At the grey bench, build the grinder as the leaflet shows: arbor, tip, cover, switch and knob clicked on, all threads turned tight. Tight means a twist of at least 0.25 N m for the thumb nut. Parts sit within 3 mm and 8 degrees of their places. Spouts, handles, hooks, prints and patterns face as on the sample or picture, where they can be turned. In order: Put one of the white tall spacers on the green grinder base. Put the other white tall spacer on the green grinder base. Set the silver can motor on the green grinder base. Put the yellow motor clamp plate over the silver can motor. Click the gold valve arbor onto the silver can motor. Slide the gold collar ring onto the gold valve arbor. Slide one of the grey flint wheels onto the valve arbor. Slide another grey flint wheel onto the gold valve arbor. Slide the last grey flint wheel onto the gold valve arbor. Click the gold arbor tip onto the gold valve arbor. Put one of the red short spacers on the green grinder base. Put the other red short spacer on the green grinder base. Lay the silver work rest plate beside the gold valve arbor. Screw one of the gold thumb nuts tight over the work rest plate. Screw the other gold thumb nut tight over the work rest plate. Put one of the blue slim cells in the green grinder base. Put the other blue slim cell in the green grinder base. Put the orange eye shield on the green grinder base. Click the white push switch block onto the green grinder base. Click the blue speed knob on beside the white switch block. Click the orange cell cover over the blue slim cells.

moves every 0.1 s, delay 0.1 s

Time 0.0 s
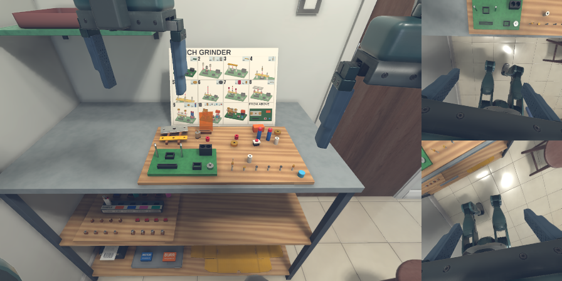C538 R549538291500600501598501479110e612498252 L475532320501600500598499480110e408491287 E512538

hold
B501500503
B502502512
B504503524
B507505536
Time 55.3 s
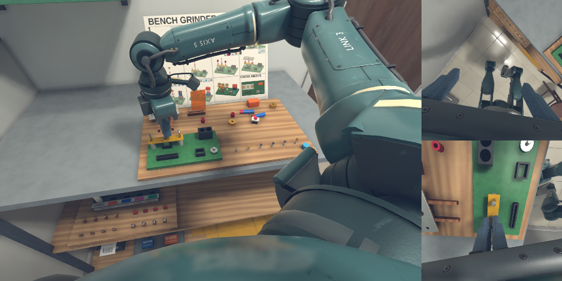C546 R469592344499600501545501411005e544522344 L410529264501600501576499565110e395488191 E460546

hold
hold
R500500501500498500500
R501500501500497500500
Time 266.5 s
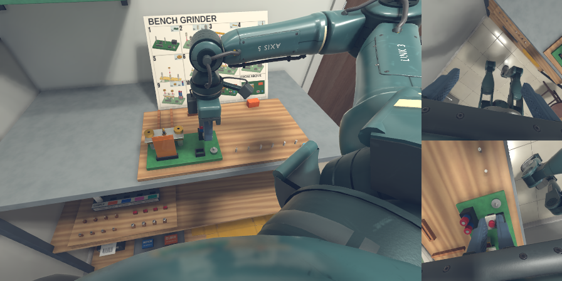C546 R496591339500600501513501401017e571526338 L410529264501600500576499565110e395488191 E460546

R495512495500498500500
R499506499
R500503500
hold
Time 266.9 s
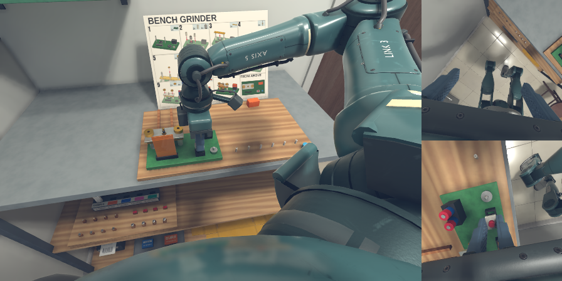C546 R492596336500600501518501402017e566525340 L410528264501600500576499565110e395488191 E460546

R501501500
hold
hold
hold
R500503500
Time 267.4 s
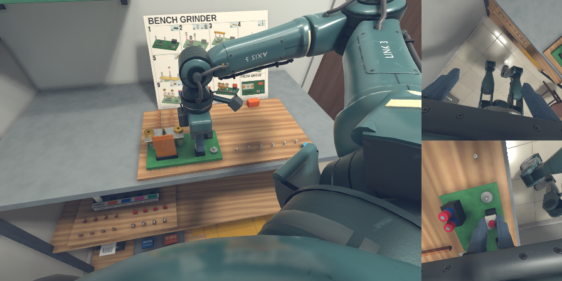C546 R492596336500600501518501402017e566526340 L410529264501600500576499565110e395488191 E460546

R500506500
R500505500
R500502500
hold
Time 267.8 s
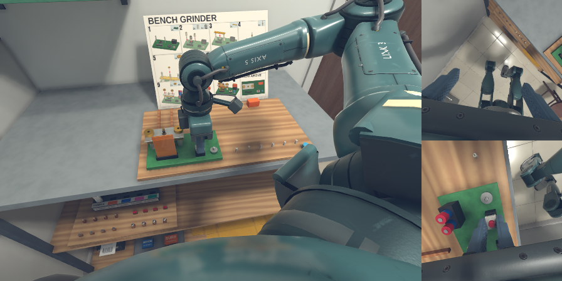C546 R492598336500600501518501402017e566526340 L410529264501600500576499565110e395488191 E460546

hold
R500503500
R500505500
R500506500
R499506500
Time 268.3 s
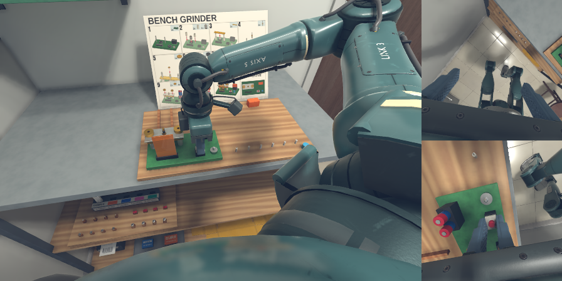C546 R492599336500600501518501402017e566527340 L410529264501600501576499565110e395488191 E460546

R500507500
R500509500
R500512500
R500514500
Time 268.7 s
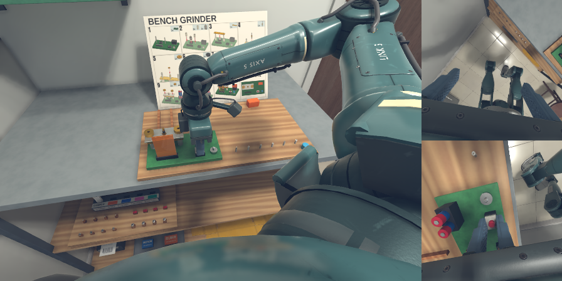C546 R492600336500600502518502402017e565527341 L410529264501600501576499565110e395488192 E460546

R500517500
R500519500
R500519500
R500519500
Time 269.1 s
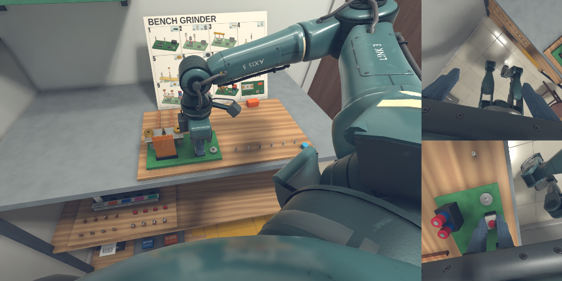C546 R492601336500600501518501402017e565528341 L410529264501600501576499565110e395488192 E460546

hold
hold
R500515500
R500510500
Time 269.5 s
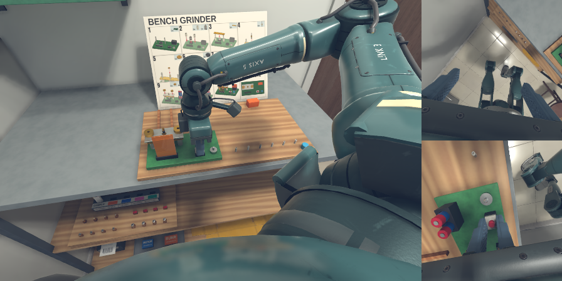C546 R492600336500600501518501402017e565528341 L410529264501600501576499565110e395488192 E460546

R500505500
R500501500500500500510
R500500500500500500504
hold
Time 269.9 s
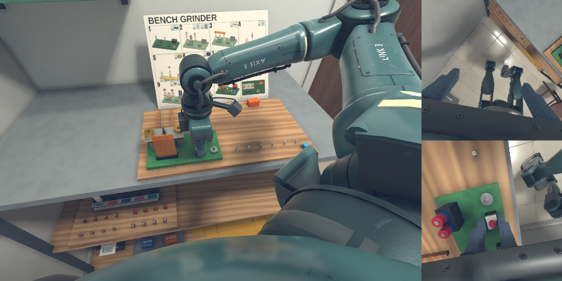C546 R492600336500600501518501402027e566527340 L410528264501600500576499565110e395487191 E460546

hold
hold
hold
hold
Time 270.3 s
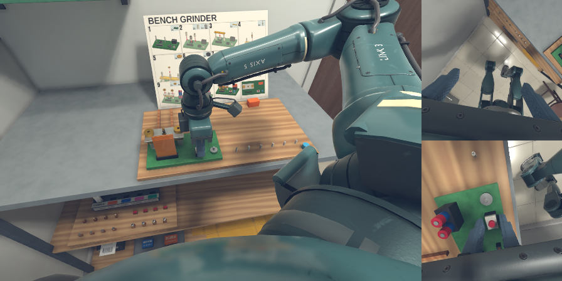C546 R492600336500600501518501402026e565528340 L410528264501600501576499565110e395487191 E460546

hold
hold
hold
hold
